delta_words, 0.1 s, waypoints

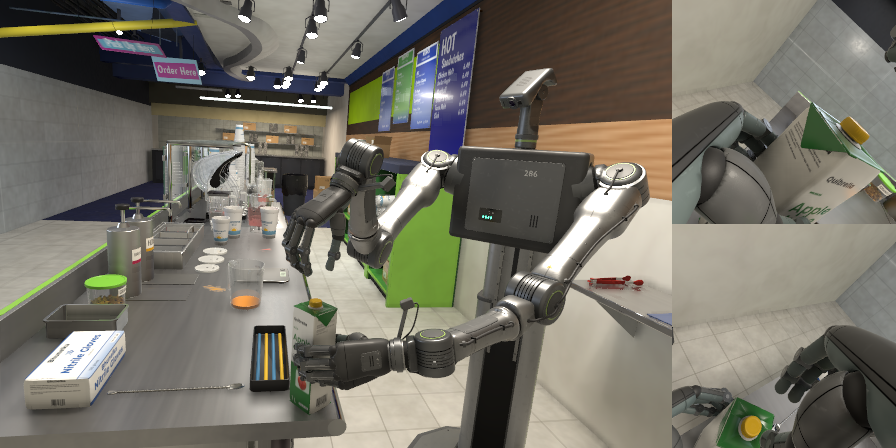R -21 247 802, 0 100 0, -77 0 -63, 41, tips 18 26 148, 25 85 149, 4 85 149, -15 87 145, -33 89 130. L -17 421 798, -69 24 68, 71 0 71, 63, tips 18 -17 148, 25 -97 149, 5 -97 149, -15 -97 145, -32 -104 131. Camera 559, 1 19 98, 100 -6 0

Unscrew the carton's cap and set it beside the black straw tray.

R right 1 down 1 away 1 tipaway 0 close 1t500500500i500500500m500500500r500500500l500500500 L down 1 tipaway 0 close 15t502468493i499520498m500512498r500506499l499498499
